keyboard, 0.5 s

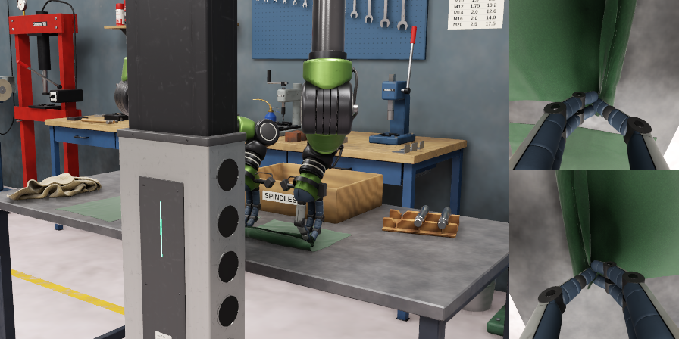R 132 425 1510, 0 100 1, 60 -1 80, 0, tips 0 -6 146, 12 4 147, -12 5 147. L -22 425 1628, 0 100 1, -60 1 -80, 0, tips 0 7 145, 12 -3 147, -12 -4 147. Base. Camera 458, 0 17 99, 100 0 0

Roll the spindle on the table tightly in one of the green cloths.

R> d5 w7 i3 l3 z22 thumb 0 -46 20 index 0 41 14 middle 0 41 14 L> d7 f1 w8 i4 l3 z22 thumb 0 45 20 index 0 -42 15 middle 0 -42 15
